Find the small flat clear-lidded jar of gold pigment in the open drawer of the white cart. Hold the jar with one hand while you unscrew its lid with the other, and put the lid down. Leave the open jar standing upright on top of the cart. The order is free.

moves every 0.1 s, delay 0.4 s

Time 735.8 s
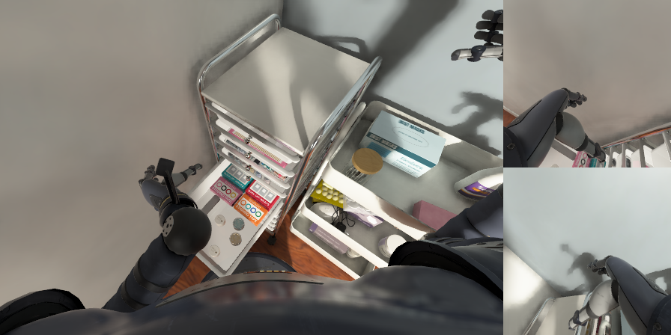C562 R588551343431528567568492573096t515488623i521606624m504606625r487607622l472604602e591615265 L450614313510555583599483500096t515512623i521394624m504394625r487393622l472396602e424626224

hold
R500498500 L500498500
R500492500e500492500 L500492500e500492500
R500484500e499484499 L500484500e500483500
R500477500e501478500 L500478500e501479500
R499473499e504476503 L500474500e503480503
R500476500e503477502 L500475500e502480502
R500479500e500479500 L500478500e500480500
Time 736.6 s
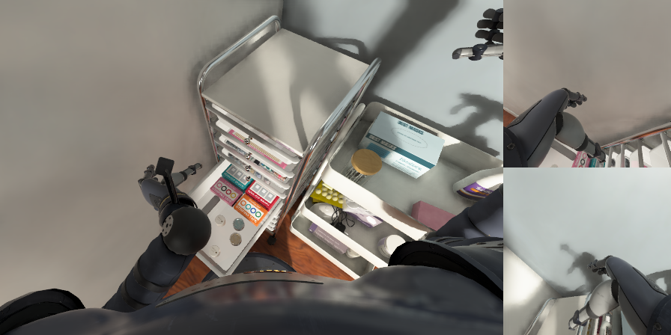C562 R588551343431528567568492573096t515488623i521606624m504606625r487607622l472604602e592616265 L450613313510555583599483500096t515512623i521394624m504394625r487393622l472396602e424627225

R500479500e500480500 L500479500e500479500
R500479500e499480500 L500480500e499479500
R500480500e499480500 L500480500e499479499
R500480500e499480499 L500480500e499479499
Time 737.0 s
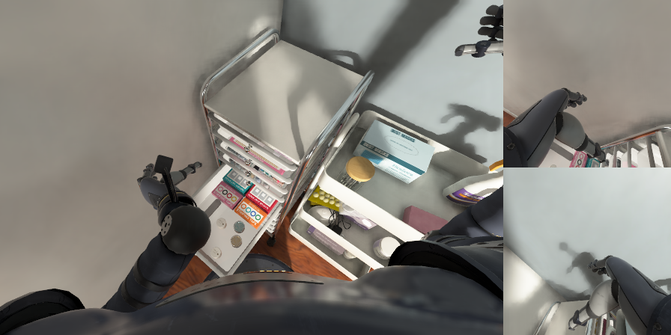C562 R588549343431528567568492573096t515488623i521606624m504606625r487607622l472604602e593615266 L450612313510555583599483500096t515512623i521394624m504394625r487393622l472396602e425627225

R500483500e497482497 L500483499e498479497
R500490500e494488496 L500490499e496482496
hold
hold
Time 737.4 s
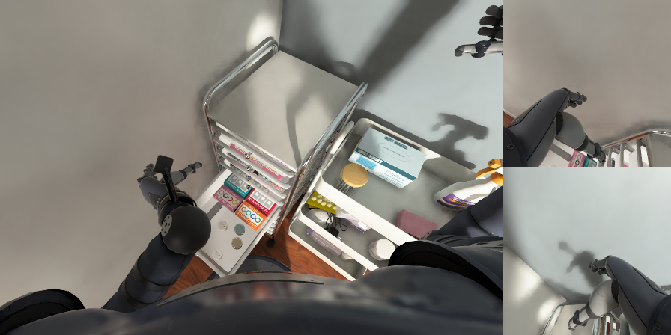C562 R588549343431528567568492573096t515488623i521606624m504606625r487607622l472604602e593614266 L450612313510555583599483500096t515512623i521394624m504394625r487393622l472396602e425626226

hold
R500499500
hold
hold
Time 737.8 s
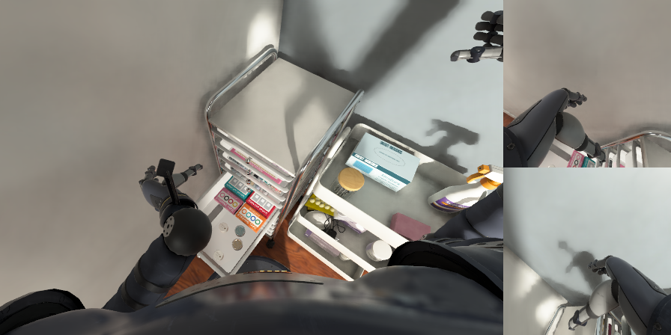C562 R588551343431528567568492573096t515488623i521606624m504606625r487607622l472604602e591615265 L450614313510555583599483500096t515512623i521394624m504394625r487393622l472396602e424626224

Ri501500500r500494501l500499500
Ri502500500m501500500r500467498l502482507
Rm502500500r502439474l505451500
Rm502500500r502447453l507439474
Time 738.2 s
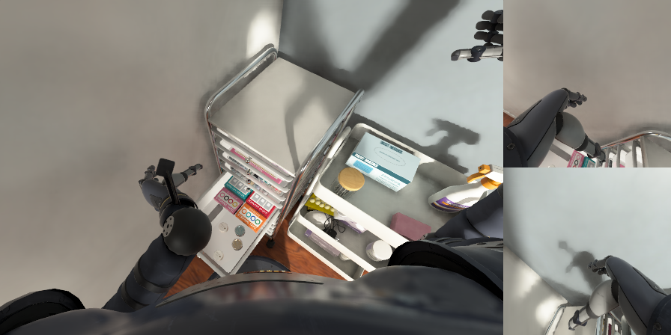C562 R588551343431528567568492573096t515488623i521606624m504606625r487607622l472604602e591615265 L450614313510555583599483500096t515512623i521394624m504394625r487393622l472396602e424626224

Ri501500500r504473453l505459452
Rl503487463
Rr500499492l500500483
Rr500500498
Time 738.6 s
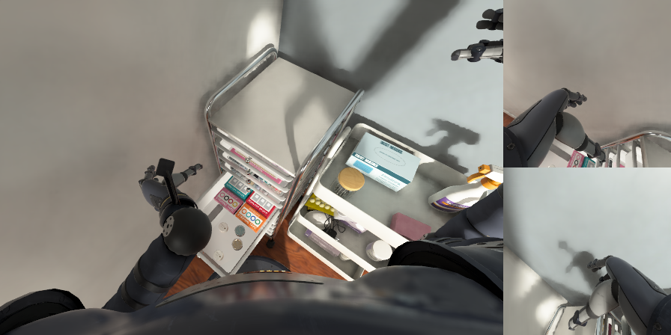C562 R588551343431528567568492573096t515488623i523605624m505606625r486567616l473580609e591615265 L450614313510555583599483500096t515512623i521394624m504394625r487393622l472396602e424626224

Rr500500498l500501497
Rr500500498l501500498 Li501500500r500507501l500501500
Rr500500498l501500499 Li502500500m501500500r500533498l502518507
Rr500500498 Lm502500500r502561474l505549500
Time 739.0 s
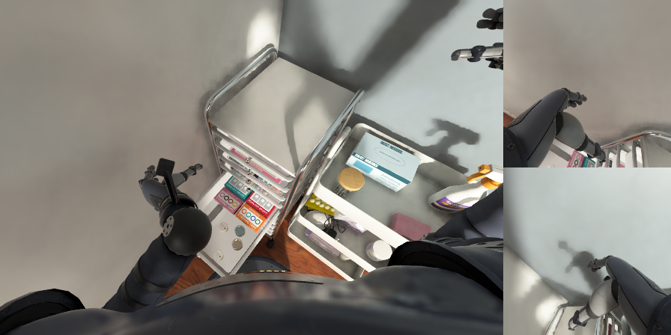C562 R588551343431528567568492573096t515488623i524605624m506606625r490540570l478538562e591615265 L450614313510555583599483500096t515512623i521394624m504394625r487393622l472396602e424626224

Lr502553453l507561474
Li501500500r504527453l505541452
Ll503514463
Lr500501492l500500483
Lr500500498
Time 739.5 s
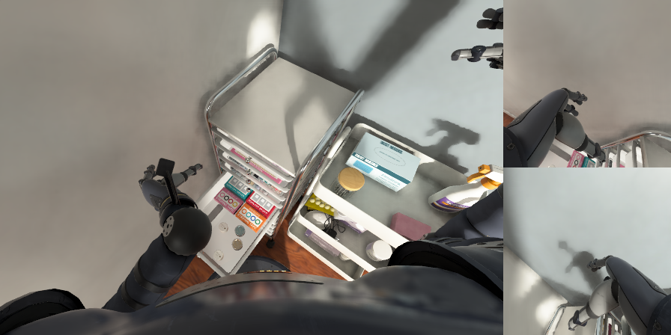C562 R588551343431528567568492573096t515488623i524605624m506606625r490540567l479539560e591615265 L450614313510555583599483500096t515512623i523395624m505394625r487419621l473408607e424626224

R495500500500499500500t500507501i500489501m500493500 L500501501501501499500t500493501i500511501m500507500r500499497l500499497
R486502500500496499500t500512501i500485501m500488500 L500502503503502497500t500488501i500515501m500512500
R474503500500492498500t500513501i500487500m500488500 L499504505505503493500t500487501i500513500m500512500r500500498
R461505500500488497500t500512500i500489500m500488500 L499507506507506490500t500488500i500511500m500512500
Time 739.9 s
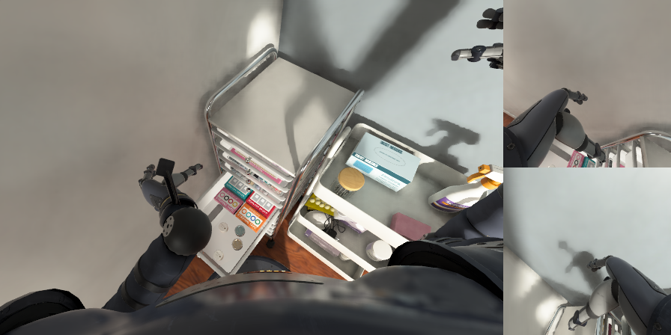C562 R588551343431528567568492573096t515488623i524605624m506606625r490540566l479539560e591615265 L450614313510555583599483500096t515512623i524395624m506394625r490460570l479462563e424626224

R452506500499486497500t500512500i500495500m500488500 L499507506509507488500t500487500i500511500m500512500
R449506500499484497500t500505500i500495500m500494500 L496506504510507487500t500488500i500505500m500512500
R448506500500484496500t500505500i500496500m500495500 L495504501511507488500t500495500i500504500m501505500
R448507500500484496500t500508500i500495500m500496500r500501499l500500499 L494501498513507489500t500497500m501504500e478482467
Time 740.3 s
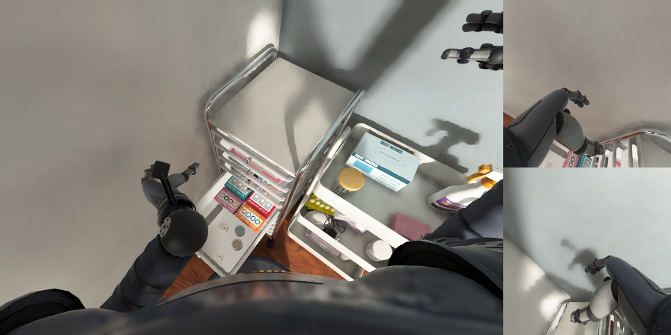C562 R582552342427529562563491577079t515499624i524591625m506595625r490540566l479539560e590616265 L450615314515551585597478496079t515501624i524409625m506405625r490460567l478461560e421625222

R448508498501484495500t500501500i500499500m500498500r500501500l500501500 L493499497514507490500t500493499i500505499m500504499r500500499l501500499e490483458
R449508496502483493500t500509499i500495499m500495499r500500499 L494497494514507490500t500499500i500501500m500502500l501500500e497482457
R451509494503483492500t500498500i500501500m500499500r500500501 L496497493514508491500e504482458
R454510493505484491500t500498500m500501500r500500501e491501508 L497500492514508491500e512484459
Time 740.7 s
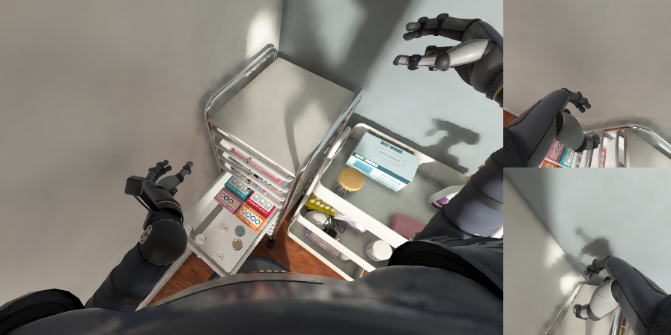C562 R560555342417534544543489590060t515509624i524583625m506585625r490540566l479539560e588616267 L450617317532534589591463481054t515487624i524418625m506419625r490460566l478461560e409619214

R457510491506485491500r500500501 L498502491514508491500t500501500e527488459
R460510490507486490500r500500499 L500504491514509491500e549492460
R464511489507487490500r500500499l500499500 L501506491513508491500e563495467
R466511488508487490500 L500506490513507490500e564498479
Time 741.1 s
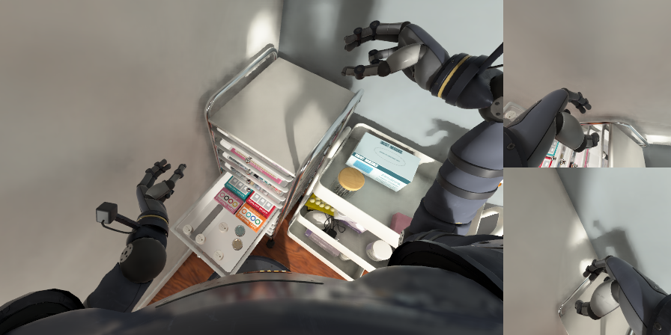C562 R540558340412540526521485596049t515516624i524579625m506580625r490540566l479539560e586616270 L448615315544512589583456465048t515484624i524421625m506421625r490460566l479461559e407612196

R468512488508487490500 L499505491514506489500e554500491
R470513488508487490500 L499504493514506489500
R472515487509487490500 L497501494514504489500e523504505
R475516486510488490500 L496500494514503488500e512506508
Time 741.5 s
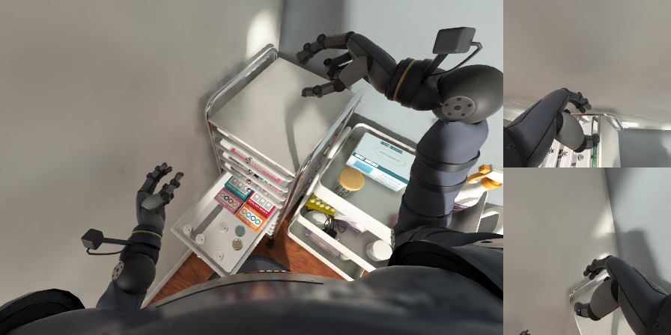C562 R521564335415551511496474597055t515512624i524582625m506582625r490540566l479540560e583617273 L448615311555487583571454446050t515486624i524421625m507421625r490460566l479461560e426608180

R479517485510488490500 L496499495514503488500e503508510
R482519484510488490500 L496500497514502488500e497509511
R483520484511488491500 L496499498514501488500e494510513
R485521484511488491500 L496499498514501488500e492510514
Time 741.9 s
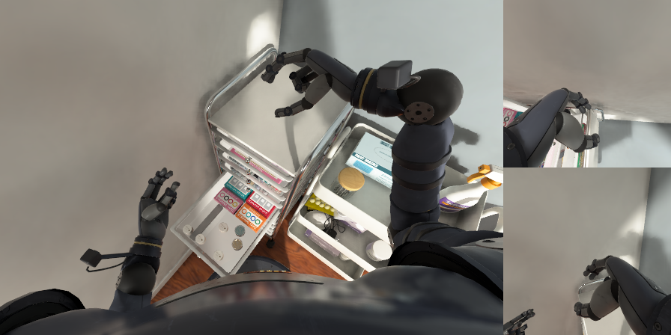C562 R506571328424565501470464588055t515512624i524582625m506582625r490540566l478539560e581616276 L447616307557459571557457430050t515486624i524421625m507421625r490460566l479461560e443609179

R487521484511489491500 L496498498514500488500e491510515
R488522483511489491500 L497497499514500488500e490510516
R489523483511488491500 L498497499513500488500e490510517
R490525484511488491500 L499498499513500488500e489510518
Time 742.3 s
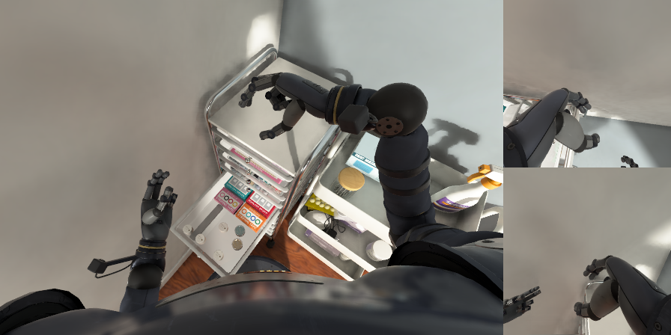C562 R498579321435576499449456574055t515512624i524582625m506582625r490540566l478539560e582617274 L445615305549435558547464419050t515486624i524421625m507421625r490460566l479461560e443612184

R491526483511488491500 L500497499514500488500e489510520
R492528481511488491500 L500497498514501488500e489510520
R494531479511488492500 L500497497513501487500e489509520
R497535477511488492500 L500498495513501487500e489508521
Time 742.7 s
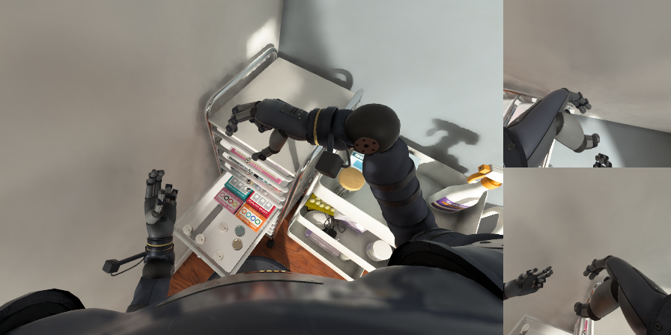C562 R493590314446584502431454555055t515512624i524582625m506582625r490540566l478539560e585617271 L443613303535416542541474413050t515486624i524421625m507421625r490460566l479461560e438617190

R500539475511488492500 L498499493513502488500e489506521
R501544475510488492500 L495500492513502490500e489505519
R501548477509488492500 L493501492511501492500e490504516
R500550480508489492500 L493502493508501494500e493503511
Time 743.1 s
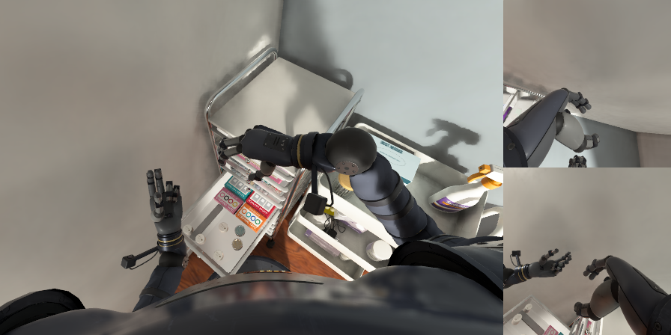C562 R489602306456590508417456533055t515512624i524582625m506582625r490540566l478539560e589616266 L442612301518404523537485408050t515486624i524421625m507421625r490460566l479461560e434621199

R499551483508489492500 L495501495505500496500e495502507
R498552486508489493500 L497501498e498501503
R497552489507489492500 L499500500501500500500
R495552491507488491500
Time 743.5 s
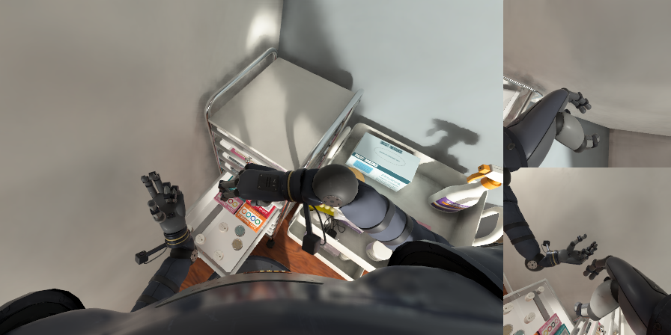C562 R490622296466593516407464511055t515512624i524582625m506582625r490540566l478539560e596614256 L440612297503400505533497406050t515486624i524421625m507421625r490460566l479461560e429623207

R492551494507487491500
R490550496507486491500
R490550498506486492500
R491551499506486493500
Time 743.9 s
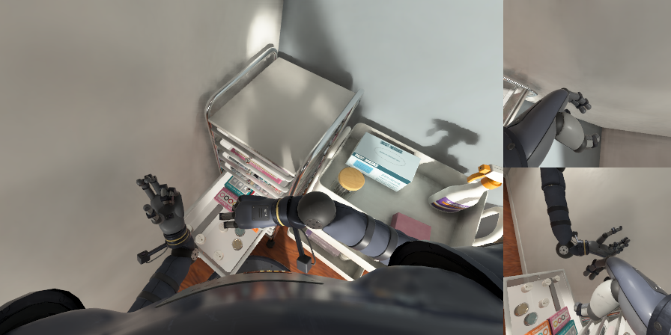C562 R490642290472594521404473493055t515512624i524582625m506582625r490540566l478539560e598614253 L438612296500400500533500406050t515486624i524421625m507421625r490460566l479461560e427623209

R492549500505487494500
R494546501503489495500
R495543501502491497500e482506510
R496542501501493499500
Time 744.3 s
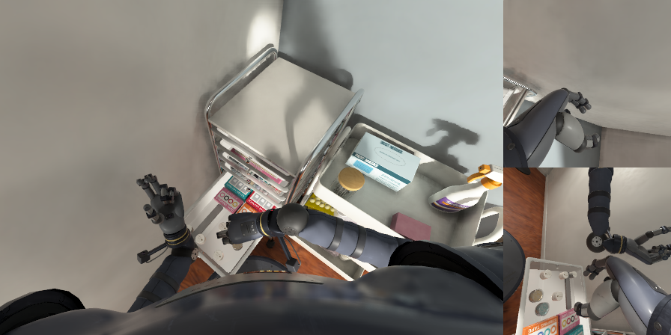C562 R486668287481594527405490469055t515512624i524582625m506582625r490540566l478539560e591617259 L438612296500400500533500406050t515486624i524421625m507421625r490460566l479461560e427623209

R497537501500494500500
R499527502500495500500
R500516501
R500507500
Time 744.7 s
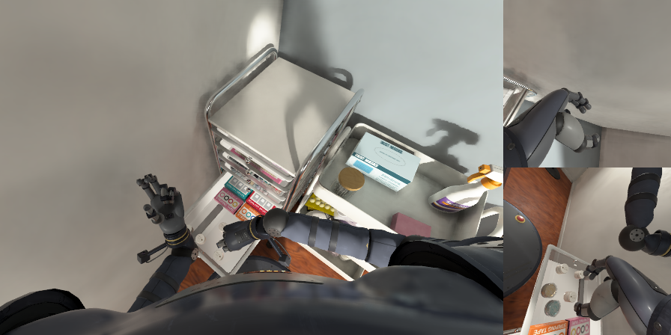C562 R483686288484594530411499454055t515512624i524582625m506582625r490540566l478539560e583619265 L438612296500400500533500406050t515486624i524421625m507421625r490460566l479461560e427623209

hold
hold
hold
R503509498
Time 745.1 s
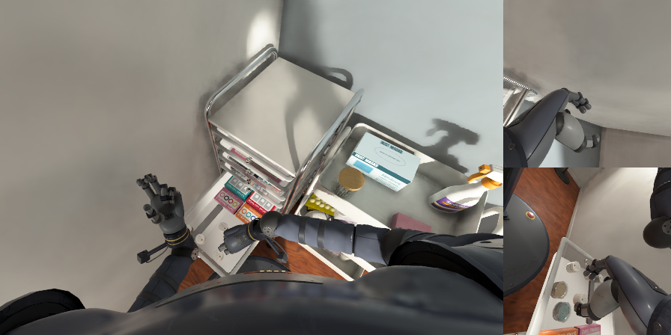C562 R482701288482594529416500447055t515512624i524582625m506582625r490540566l478539560e577620269 L438612296500400500533500406050t515486624i524421625m507421625r490460566l479461560e427623208

R506520496
R506527496
R504530498
R502526499
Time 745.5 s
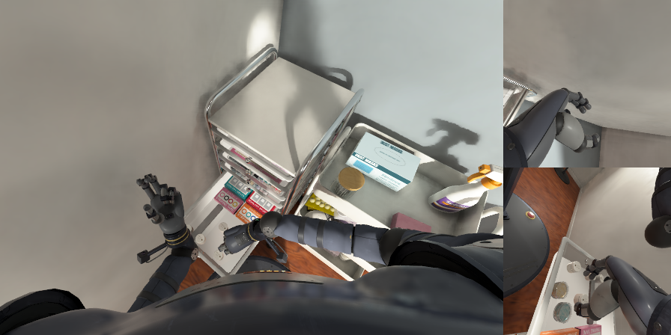C562 R482702288481594529415500447055t515512624i524582625m506582625r490540566l478539560e577620269 L438612296500400500533500406050t515486624i524421625m507421625r490460566l479461560e427623209

R501519500
R501510500
R500503499
hold
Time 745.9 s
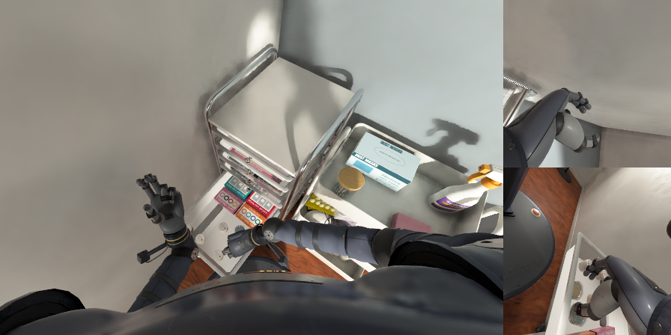C562 R484714287482594529415500447055t515512624i524582625m506582625r490540566l478539560e574621269 L438612296500400500533500406050t515486624i524421625m507421625r490460566l479461560e427623209

hold
R500500500
R500502500
R500503500
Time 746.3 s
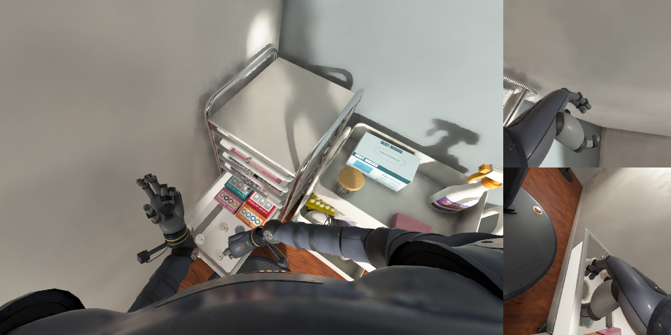C562 R484718287482594529415500447055t515512624i524582625m506582625r490540566l478539560e570622270 L438612296500400500533500406050t515486624i524421625m507421625r490460566l479461560e427623209

R500504500
R500504500
R500504500
R500504500
R500504500
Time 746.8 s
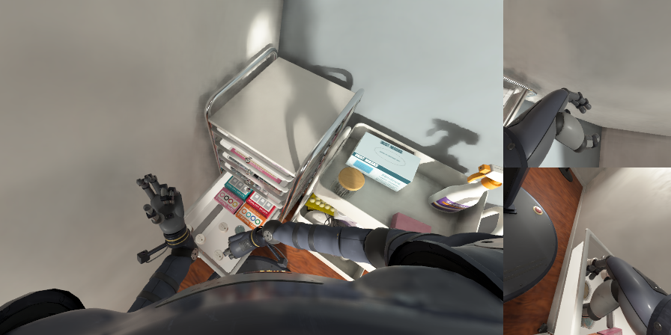C562 R484719287482594529415500447055t515512624i524582625m506582625r490540566l478539560e570622270 L438612296500400500533500406050t515486624i524421625m507421625r490460566l479461560e427623209

R501504500
R501504500
R500499500
R501498499
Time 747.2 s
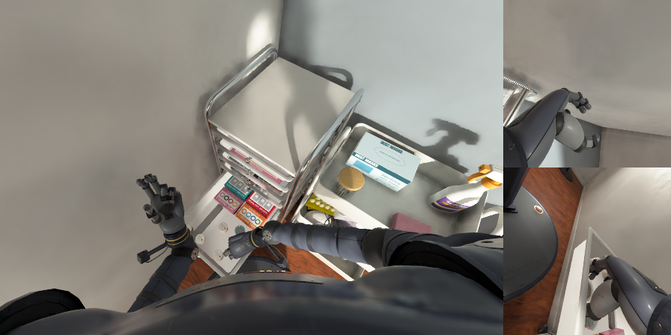C562 R484720287481594529415500447055t515512624i524582625m506582625r490540566l478539560e568623270 L438612296500400500533500406050t515486624i524421625m507421625r490460566l479461560e427623209

Rt502499500
hold
hold
hold
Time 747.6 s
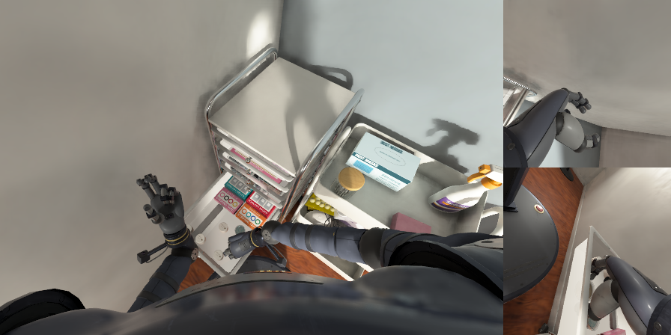C562 R484721287482594529415500447055t514512624i524582625m506582625r490540566l478539560e568623270 L438612296500400500533500406050t515486624i524421625m507421625r490460566l479461560e427623209

hold
R499500500501498500500
R497500502501497500500
R497501502500497500500
R498502501
